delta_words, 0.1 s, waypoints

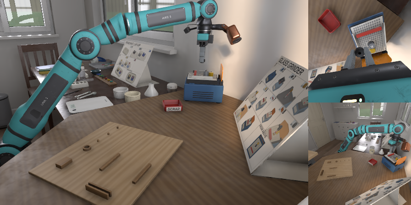R 231 199 1093, 0 100 -1, 29 1 96, 26. Base. Camera 414, 0 36 93, 100 0 0

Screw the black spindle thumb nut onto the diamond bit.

R right 34 down 18 away 38 cw 1 close 26 B500500500
